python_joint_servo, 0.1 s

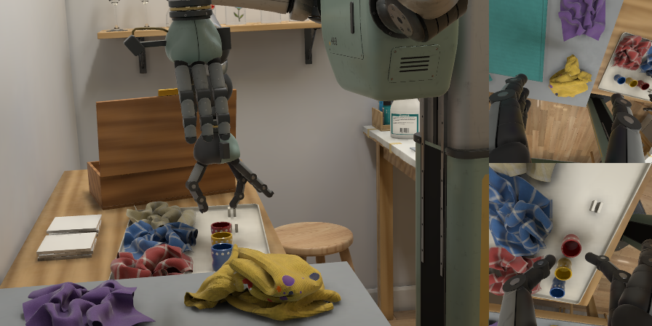R joints 102 12 -118 116 -62 0 1, 399 -27 95, 1 0 -100, -98 -17 -1, 46, tips 0 -33 145, 23 102 129, 0 31 147, -23 102 129. L joints 148 48 -145 104 -76 32 -138, 495 382 331, -1 0 -100, 0 -100 0, 126, tips 0 76 145, 23 -74 147, 0 -74 147, -23 -74 147. Torso joints 716. Base. Camera 666 1471 511, -21 -95 -22, -97 22 -5
right.servo_j([1.782, 0.202, -2.058, 2.021, -1.083, -0.008, 0.023])
right.gripper.move(0.046)
right.move_thumb(0.000, -0.033, 0.145)
right.move_index(0.023, 0.102, 0.129)
right.move_middle(0.000, 0.031, 0.147)
right.move_ring(-0.023, 0.102, 0.129)
left.servo_j([2.582, 0.843, -2.533, 1.817, -1.331, 0.560, -2.415])
left.gripper.move(0.126)
left.move_thumb(0.000, 0.076, 0.145)
left.move_index(0.023, -0.074, 0.147)
left.move_middle(0.000, -0.074, 0.147)
left.move_ring(-0.023, -0.074, 0.147)
torso.move(0.716)
base.move(0.000, 0.000, 0.000)

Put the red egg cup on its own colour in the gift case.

right.servo_j([1.771, 0.191, -2.083, 2.011, -1.060, -0.023, 0.021])
right.gripper.move(0.052)
right.move_thumb(0.000, -0.036, 0.145)
right.move_middle(0.000, 0.035, 0.147)
right.move_ring(-0.023, 0.103, 0.129)
left.servo_j([2.579, 0.845, -2.533, 1.819, -1.328, 0.557, -2.413])
torso.move(0.717)
